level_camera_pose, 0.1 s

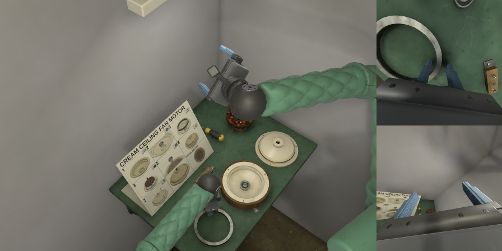R 37 775 781, -36 31 88, 52 -72 46, 110. L 20 1503 693, 0 100 0, -23 0 97, 36. Camera 2392, -4 80 60, 100 4 0
R509694445464531588552428546110 L505876423500600500477500597036

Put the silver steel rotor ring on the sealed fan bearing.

L505879423
